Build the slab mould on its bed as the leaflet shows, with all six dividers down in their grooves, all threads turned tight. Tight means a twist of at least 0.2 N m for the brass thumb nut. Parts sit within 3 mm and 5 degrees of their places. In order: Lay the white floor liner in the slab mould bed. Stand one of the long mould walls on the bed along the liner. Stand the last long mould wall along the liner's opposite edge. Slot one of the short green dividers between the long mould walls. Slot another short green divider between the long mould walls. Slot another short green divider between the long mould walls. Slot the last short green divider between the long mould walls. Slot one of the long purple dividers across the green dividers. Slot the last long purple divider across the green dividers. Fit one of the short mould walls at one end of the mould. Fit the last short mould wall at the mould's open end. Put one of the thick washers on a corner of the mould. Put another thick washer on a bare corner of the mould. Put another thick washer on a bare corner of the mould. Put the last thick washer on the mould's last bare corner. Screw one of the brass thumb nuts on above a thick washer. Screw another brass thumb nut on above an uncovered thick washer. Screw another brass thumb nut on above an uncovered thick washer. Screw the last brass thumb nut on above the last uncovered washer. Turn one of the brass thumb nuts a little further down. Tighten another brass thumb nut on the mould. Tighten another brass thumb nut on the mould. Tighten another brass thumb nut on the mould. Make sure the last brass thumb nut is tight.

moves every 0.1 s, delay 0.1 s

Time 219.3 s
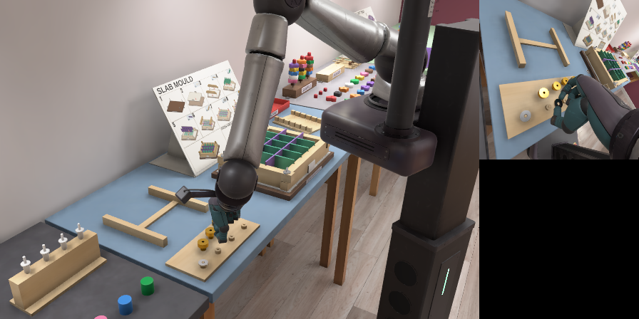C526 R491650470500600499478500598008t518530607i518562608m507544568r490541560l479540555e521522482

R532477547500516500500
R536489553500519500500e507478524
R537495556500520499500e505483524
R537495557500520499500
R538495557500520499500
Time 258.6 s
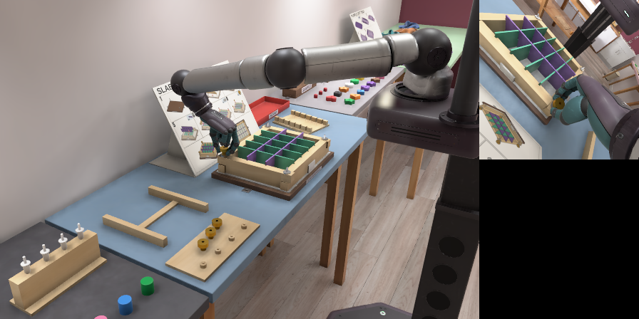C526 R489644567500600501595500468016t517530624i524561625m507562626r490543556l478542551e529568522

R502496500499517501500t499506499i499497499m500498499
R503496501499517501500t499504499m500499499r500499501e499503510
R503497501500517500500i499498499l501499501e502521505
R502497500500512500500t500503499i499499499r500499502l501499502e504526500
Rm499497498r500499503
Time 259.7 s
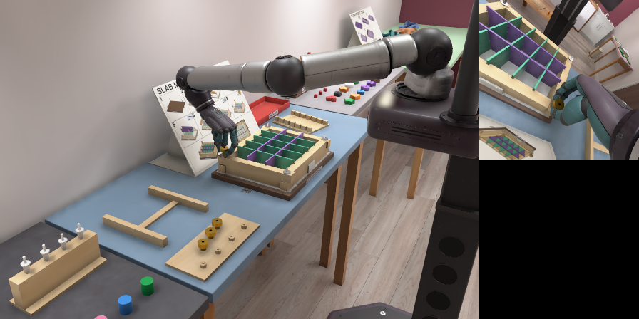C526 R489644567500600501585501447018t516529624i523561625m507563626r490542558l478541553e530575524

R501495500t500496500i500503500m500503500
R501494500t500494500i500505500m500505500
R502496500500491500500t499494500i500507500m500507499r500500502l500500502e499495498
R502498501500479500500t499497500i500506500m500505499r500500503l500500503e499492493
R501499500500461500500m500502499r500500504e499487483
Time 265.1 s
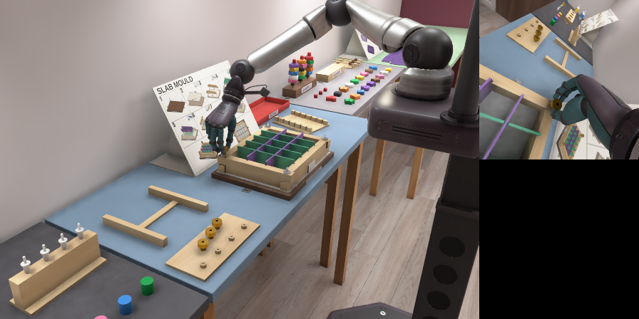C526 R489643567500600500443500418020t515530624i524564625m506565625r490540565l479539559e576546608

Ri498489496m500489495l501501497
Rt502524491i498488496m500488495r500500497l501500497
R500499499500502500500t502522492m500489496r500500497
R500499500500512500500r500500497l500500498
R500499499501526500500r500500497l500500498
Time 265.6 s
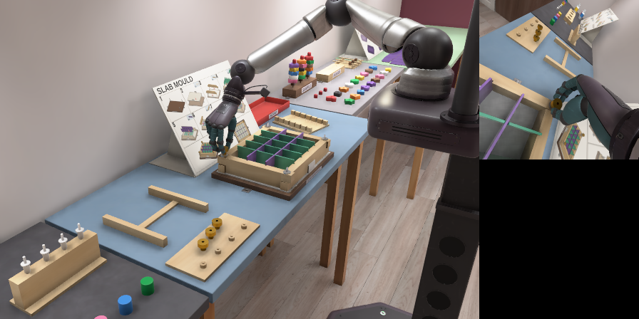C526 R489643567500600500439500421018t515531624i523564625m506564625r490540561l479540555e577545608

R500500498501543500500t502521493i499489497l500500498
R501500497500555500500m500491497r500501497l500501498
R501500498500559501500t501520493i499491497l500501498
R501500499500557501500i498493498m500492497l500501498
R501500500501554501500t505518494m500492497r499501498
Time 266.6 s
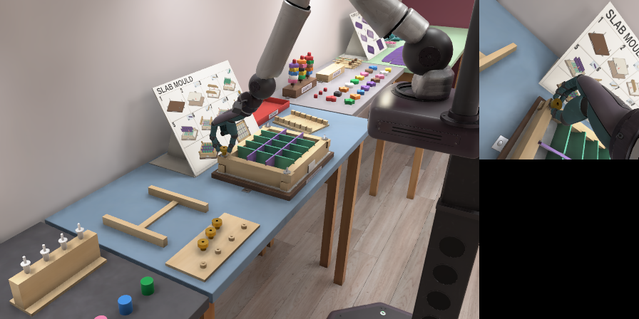C526 R489643567500600500417500556018t516530624i524563625m506563625r490543556l478542551e546510542

R502500501501526500500
R502501501501526499500
R502501501500525499500
R501500500500523500500t500517495m499494498e502572382
R500499499501522501500
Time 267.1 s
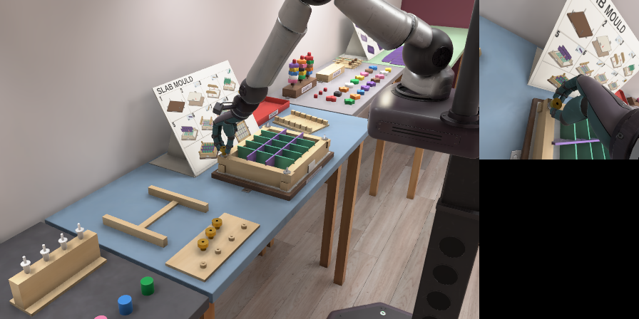C526 R489643567500600500441501581018t517530624i524563625m506562624r490543556l478542551e543525500

R500499500501522501500
R500499500501522500500
R501499501501523500500
R501500501501531499500
R502500501500542499500
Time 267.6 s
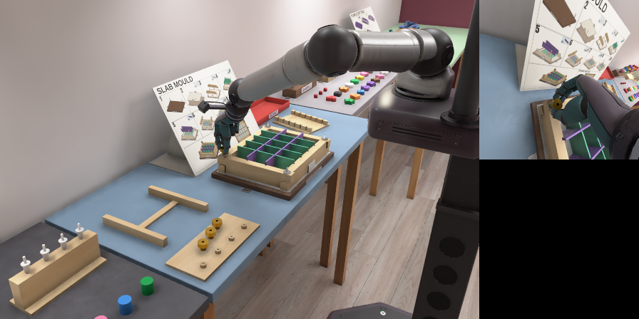C526 R489643567499600500474500596018t514530624i524562625m506563625r490543556l478542551e548554477

R502500501500553499500t504516496
R502500501500560500500i498494498e484538524
R502500501501565499500t505514496
R502500501500567499500m501493497e470515553
R502500502500567499500t505513496
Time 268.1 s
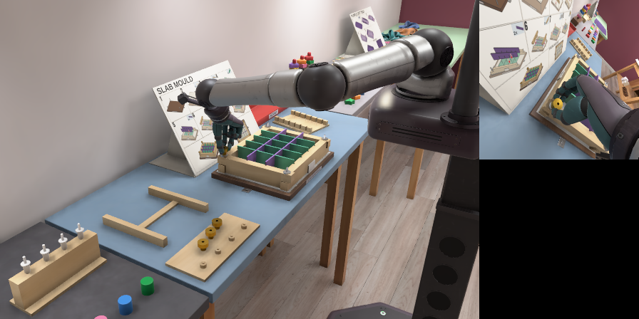C526 R488643567499600501559500581018t514531624i523564625m506564625r490543556l478542551e541570487

R503500502499567500500
R503499502499567500500i499491497m500492497
R503499501499568500500t503514496e479494573
R503499501499559499500t503515495i498490497
R503499501498538499500m500492497
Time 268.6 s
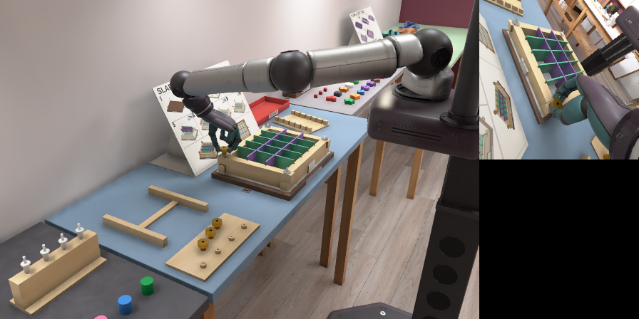C526 R488643567499600502600501494018t515531624i524564625m506564625r490543556l478542551e530568516

hold
R503499501499505500500t503516495
Rt503517495
hold
Rt501511497i499494498m500495498
Rt500502500i500499500m500499500
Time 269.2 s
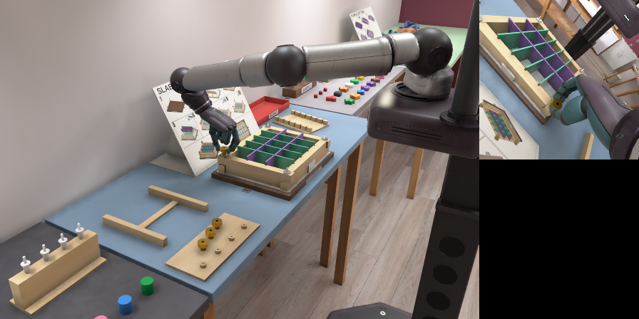C526 R488643567500600501598500479019t516530624i524564625m506564625r490543556l478542551e530567520

Rt500498500i500502500m500502500
Rt500497500i500504500m500504500
Rt501495500i500506500m500506500r500499501l500499501
Rt500495500i500505500m500506500r500499502l500498504
Rm500503500r500498506l500499503
Rt499498500r500499504l501499506
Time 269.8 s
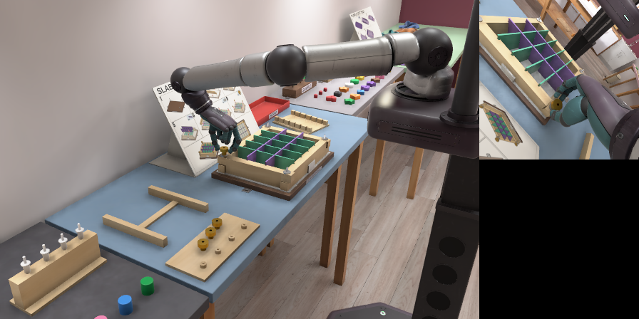C526 R489643567500600501598500479031t516524625i524570625m506570625r490542557l478540553e530567520

Rr500497504
Rr500499505l501499504
R501500500500496500500l500500502
R501500500500485500500
R501500500500470500500t500501500l500500501e504507475
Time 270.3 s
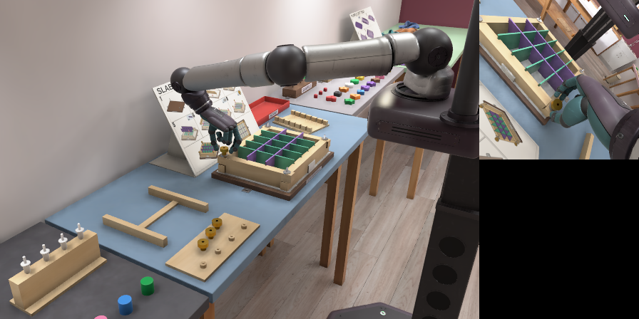C526 R489643567500600501598500482033t515523625i524570625m506571625r490540565l479539559e530567519

R502499500500454500500r500500501
R502499500500442500500e516510440
R502498500500436499500
R501498500501433499500
R501498500501433499500e532501435
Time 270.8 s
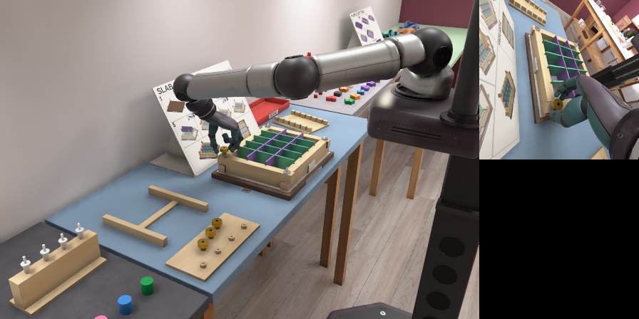C526 R489643567500600500583501555032t515523625i524570625m506571625r490540566l478539560e537570495

R501498500501432500500
R502498500501433500500e529486453
R502498500502436500500
R502498501502445500500
R502499501501454501500e501449501
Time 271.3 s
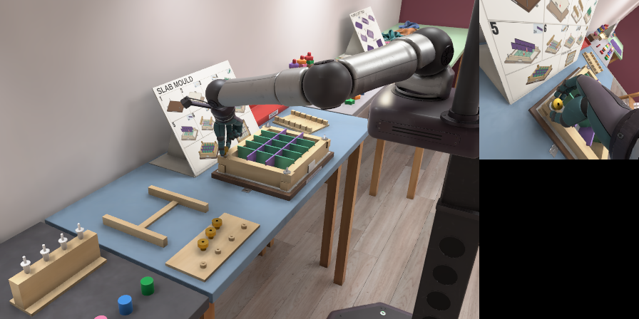C526 R488643567501600500490500599032t515524625i524570625m506571625r490540566l478539560e548561477

R502499501501460501500
R502499500501467501500
R502498500501475501500
R504501501500480500500
R504501501500482499500
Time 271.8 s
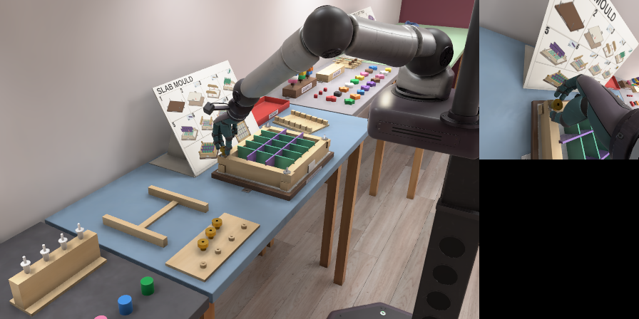C526 R489643567500600500447500585032t515524625i524570625m506571625r490540566l478539560e544532493

R503499501500483499500
R500495500500482500500
R499495499500482501500
R498496498500478501500
R499499498499470501500
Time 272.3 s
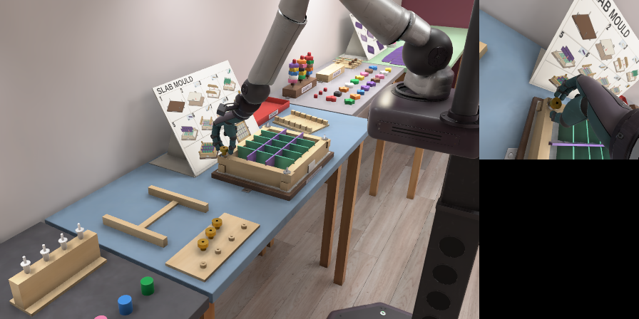C526 R489643568501600501426500567032t515524625i524570625m506571625r490540566l478539560e544512532

R500499499499462501500
R501499500498456501500
R501498500498451500500
R502499499499447500500
R502500500499444500500
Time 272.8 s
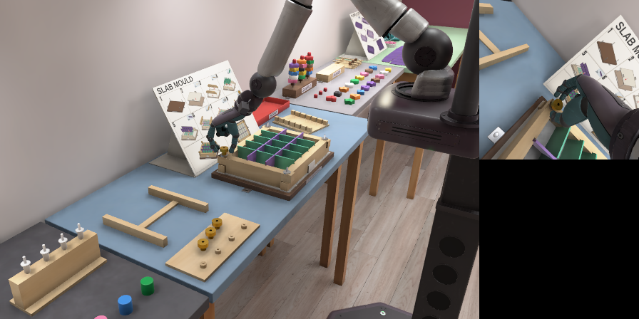C526 R489643567501600501401501511032t515524625i524570625m506571625r490540566l478539560e557513574

R502499502499441500500e562565603
R501498505499439500500
R502498505499437501500
R503499504498451501500
R503501501498472500500
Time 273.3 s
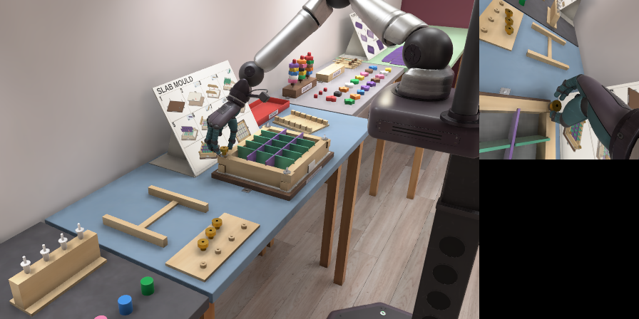C526 R488642567499600502430501428032t515524625i524570625m506571625r490540566l478539560e576542607

hold
R503501498499497499500
hold
hold
Rt500503500i500498500m500498500
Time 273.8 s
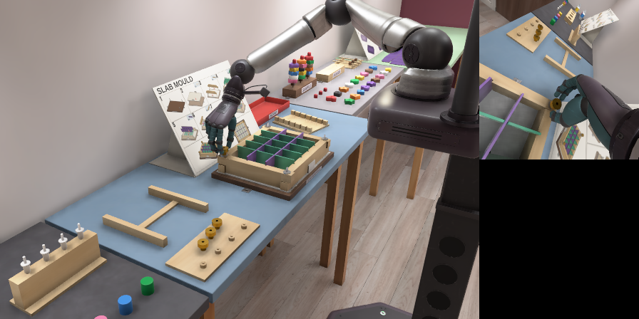C526 R489642568500600500443500418032t515524625i524570625m506571625r490540566l478539560e576546608

R501500499t500506500i500495500m500495500
hold
Rt500506500i500495500m500495500
Rt500500499i500495500m500495500
Rt500503499i500499500m500499500
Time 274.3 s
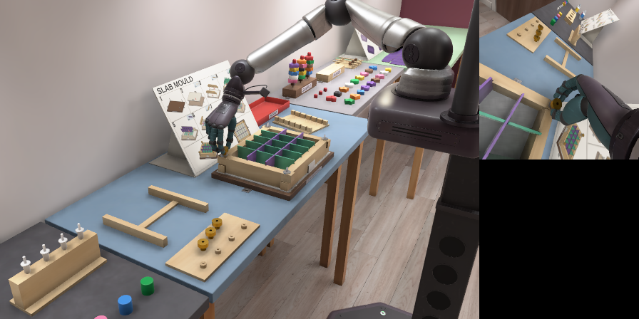C526 R489643567500600500443500418022t515528625i524564626m506564625r490540566l478539560e576546608

Rt501515495i499494498m500495498r500501498l501500498
Rt503526491i498490496m499491495r500500497
Rt503527490i498489496m499490495l501500497
Ri498488496m499489495r500500497
Rt504526491i498487496m500490496r500500497l501500497
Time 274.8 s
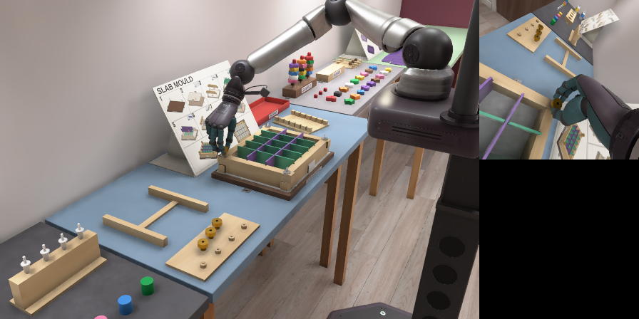C526 R489643568500600500443500418018t514531624i524564625m505563624r490540563l479539557e576546608

R500499499500508500500t504525491r500500497
R500499499500520500500i498488496r500500497l500500498
R500499498501537500500t503523492m500491497r500500497l500500498
R501500497501552500500t503522493i499489497m500492497l500500498
R501500497500559500500t503521493i499490497m500493497r500501498l500501498
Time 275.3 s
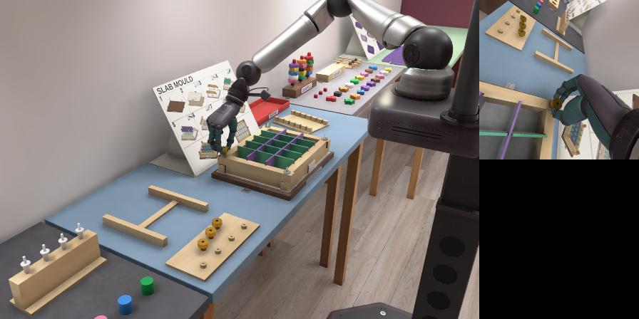C526 R489643567501600501417501445018t514530624i523563625m506563624r491540559l479539553e574533603

R501500498500559501500i499491497
R501500499500557501500t505520494i499493498m500494498l500501499e440446398
R501499500501554501500r499501499l500501499
R501499500502552501500t507520494
R500499500502545500500
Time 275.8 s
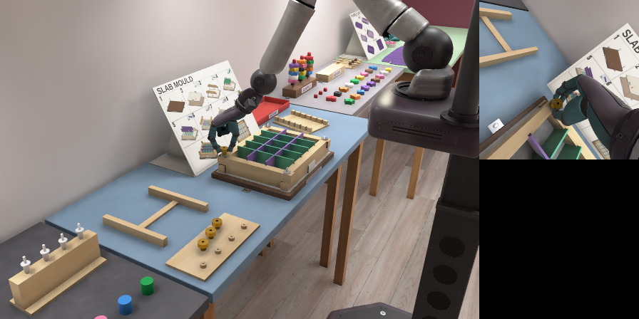C526 R489643567500600499406500534018t514531624i524564625m506564625r490541557l478541552e551510562

R500499500502536500500t505518494r500501499l500501499
R500499500501528500500i498491497
R500499500501524500500r500502499
R501500500501522500500
R502501501501522499500
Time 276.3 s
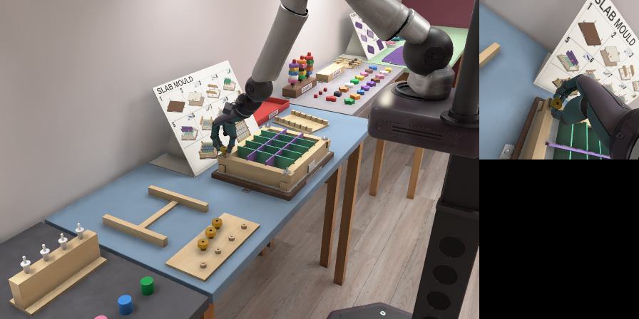C526 R489643567500600500426500567018t515530624i524564625m506563625r490543556l478542551e543512528

R503502501501522499500
R500500500501520501500t502520493i498490497m500493497e502572385
R498498499501518501500t501521493i498488496
R498498500501517501500
R498498500501518501500t503522492
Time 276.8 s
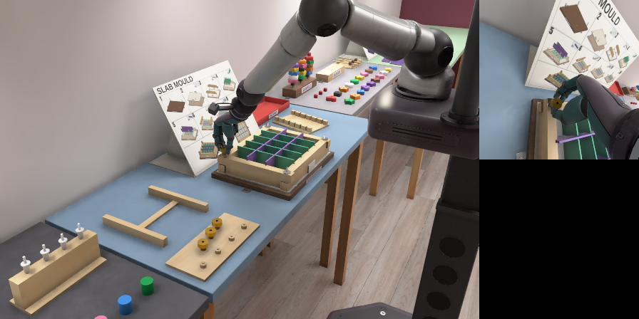C526 R489643567500600500449500586018t515531624i523564625m506562624r490543556l478542551e545538487

R499498500501518501500
R499498500500518500500
R499498501500522500500t505521493i499490497
R499498501500533500500
R499498501501544500500e501553498
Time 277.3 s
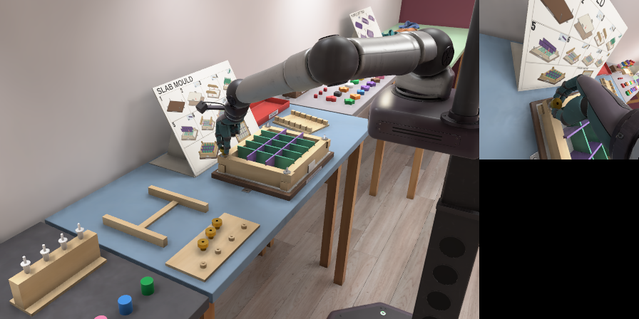C526 R489643567500600499480500598018t514531624i524564625m506563624r490543556l478542551e548558477

R499498501501554500500
R500498501501561500500t506519493
R500498502501565500500e471516547
R500498502501567500500
R501498502500567500500e468503566
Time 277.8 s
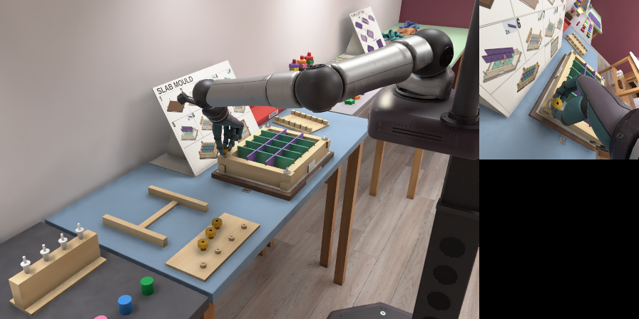C526 R489643567499600501573500569018t514531624i524564625m506563624r490543556l478542551e540571489

R501498502500568500500t506520494i498489497m499492497
R501498503499568500500
R502498503499567500500
R502498502499551500500e490496551
R503498502499529499500
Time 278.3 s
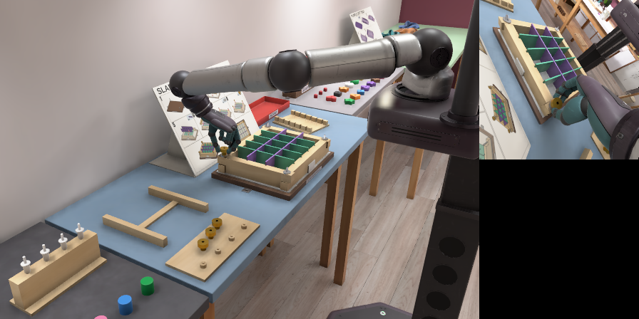C526 R488643567500600502599501483018t515531624i524564625m505563624r490543556l478542551e530568518

Rt506518494i498489496m500494497
Rt505517495i498490497
R503498502m500495498
Rt504515495i499491497
Rt502507498i500496499m500498499
Rt500499500i500501500m500501500
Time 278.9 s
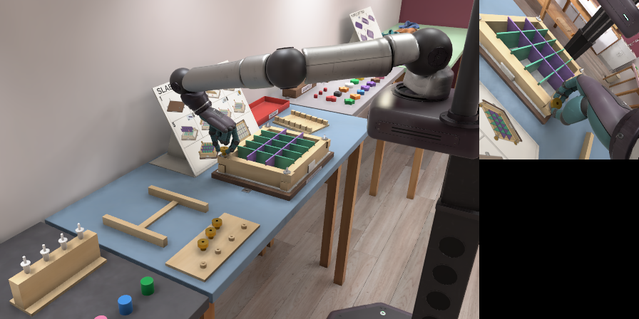C526 R488643567500600501598500479019t515530624i524565625m505563624r490543556l478542551e530569520

Rt500498500i500503500m500503500
Rt500496500i500505500m500504500
Rt501494500i500506500m500506500r500499502l500499501
R502500500t501494500i500503500r500498506l501498505
Rt500497500m501503501r500499504l500498504
Rr500497505l501498504
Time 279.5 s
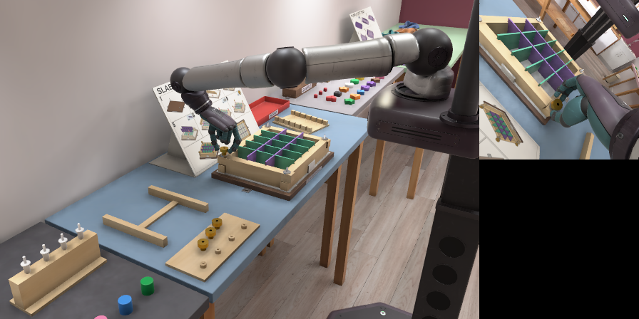C526 R489643567500600501598500478033t515523624i524571625m505570625r490541559l478540554e530569521

Rr500498504l500499504
Rl501499504
R502499500500492501500r500500502l500500503
R502499500500480501500r500500502
R501499500500463500500
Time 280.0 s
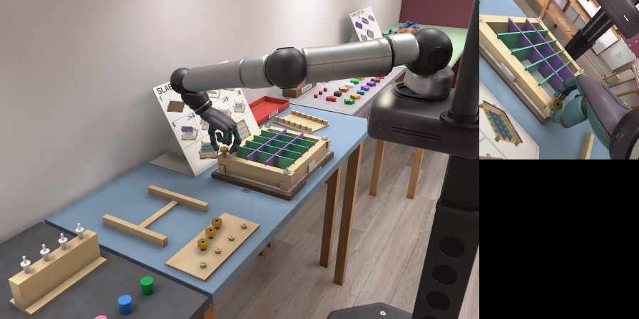C526 R489643567500600501599500484033t515523624i524570625m506570625r490539564l478539559e530569518

R501499500500448500500r500501501
R501499500500438499500r500501501e520510437
R502499500501434499500
R501498500501433499500
R501498500501433500500e532501438
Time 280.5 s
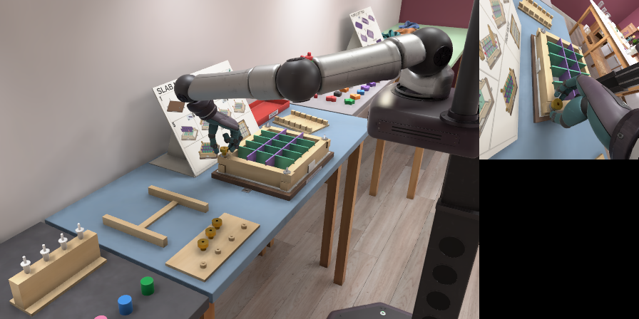C526 R488643567500600500572501569033t515523624i524570625m506570625r490540566l478539559e539571493

R502498500501432500500
R502498500502433500500
R502498501502440500500e518470472
R502498501502449500500
R502499501501456501500
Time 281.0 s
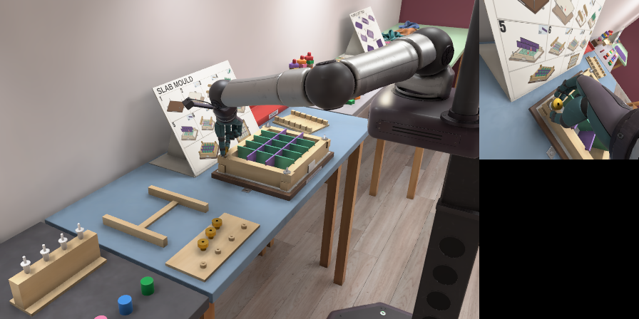C526 R489643567501600500485500599033t515523624i524570625m506570625r490540566l478539559e548561476

R502499501501462501500
R503499501501470501500
R503500501501476500500e487424560
R503501500500480499500
R502499500500481500500e495422611
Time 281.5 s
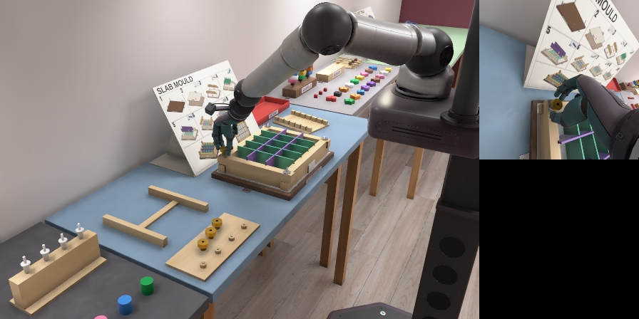C526 R489644567501600500442500582033t515523624i524570625m506570625r490540566l478539559e543529496

R501496500500481500500
R498494500500480501500
R499496498500476501500
R499498498499469501500
R500499499499462501500
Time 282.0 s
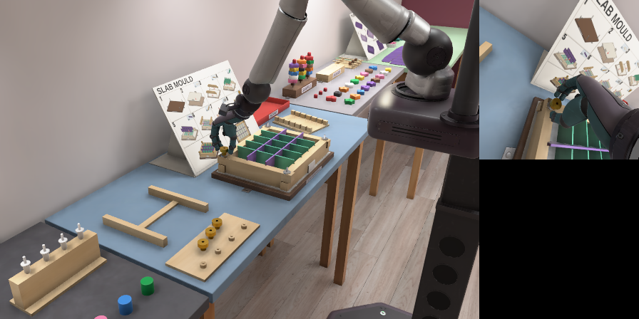C526 R489643567501600502418500557033t515523624i524570625m506570625r490540566l478539559e545511539

R500499500498457501500
R501499499498451500500
R502499499498447500500
R502500500499443500500
R502499502499441500500e564566605
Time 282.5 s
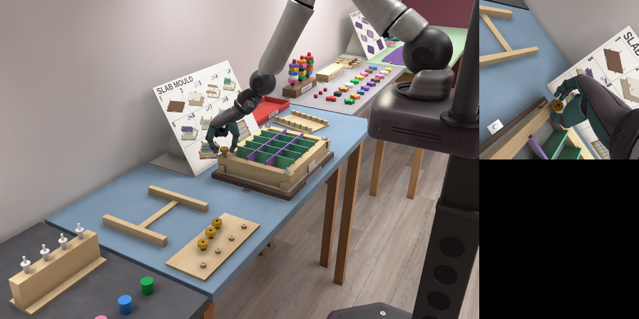C526 R489643566501600501400501494033t515523624i524570625m506570625r490540566l478539559e561517583

R502499504499439500500
R502498505499437500500
R503499504498451501500
R503501501498472500500
hold
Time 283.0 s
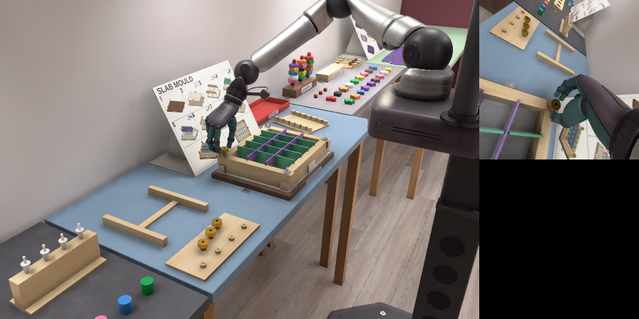C526 R488642568499600501441500419033t515523624i524570625m506570625r490540566l478539559e577546608

hold
hold
hold
hold
Rt500505500i500496500m500495500
hold
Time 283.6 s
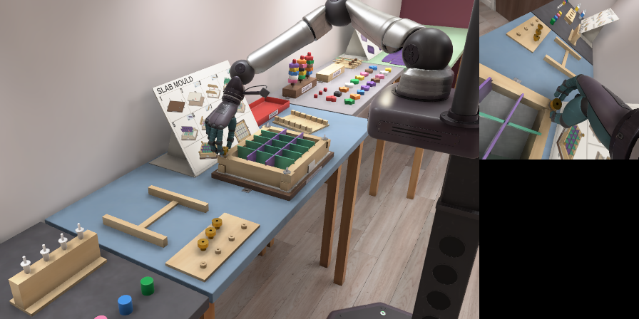C526 R489643567500600501442500418031t515524624i524570625m506569626r490540566l478539559e576547608

Rt500505500i500496500m500495500
R501499500t500505500i500495500m500495500
Rt500504500
Rt500501499i500499500m500498499
Rt501514496i499495498m499493497r500500498l501500499
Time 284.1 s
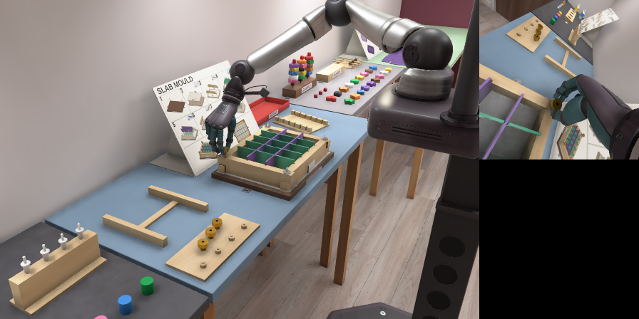C526 R489643567500600501442500418021t515529624i524565625m506564626r490540566l478539559e576547608

Rt502525491i498490496m499488494r500500497l501500497
Rt503526491i498488496m499487494
Rr500500497
R501499499500503500500t502523491m500488495r500500497l501501498
R501499499500513500500t502522492m500489496l501501498
R501499499500528500500r500500497l500501498
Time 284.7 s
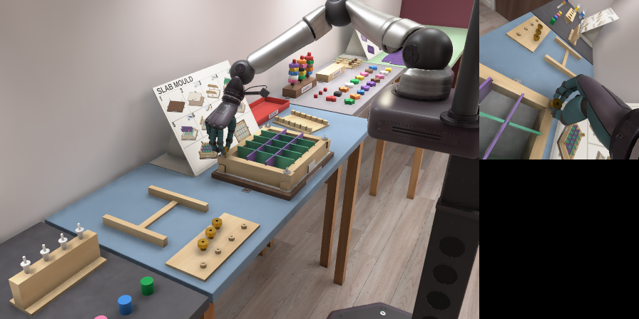C526 R489643568500600500441501420017t515531624i524564625m505562625r490540562l479540556e576545608

R501499498500545500500t502521493i498489497m500490496r500500497l500500498
R501500497500556500500t501520493i498490497l500500498
R501500497500558501500t502519494i498491498m501491497r500501497l500501498
R501500498501556501500t503518494i499492498m501492497l500501498
R501499500501554501500t505517495i499494498e441454393
